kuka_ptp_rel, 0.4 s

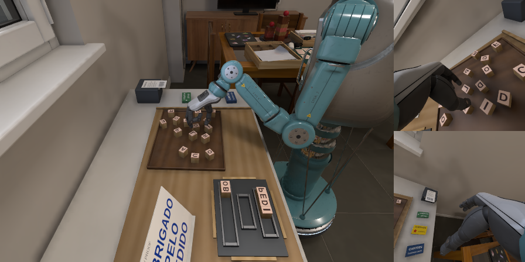R joints 131 0 -84 81 -96 95 -99, 477 74 449, 0 0 -100, 100 0 0, 96, tips 15 -12 123, 21 106 124, 4 106 125. L joints 7 12 14 128 -9 -99 33, 408 400 83, 0 0 -100, -68 -73 0, 26, tips 15 -19 124, 15 -75 126, 6 -44 74. Torso joints 281. Base. Camera 83 921 555, 42 -65 -64, -84 -54 -1

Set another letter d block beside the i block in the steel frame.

R: PTP_REL {A1 0.11, A2 -0.03, A3 0.06, A4 -0.05, A5 0.05, A6 0.07, A7 -0.02}
L: PTP_REL {A1 2.97, A2 -0.76, A3 -6.51, A4 -5.80, A5 -4.98, A6 1.11, A7 7.00}
L: GRIP(25.9)
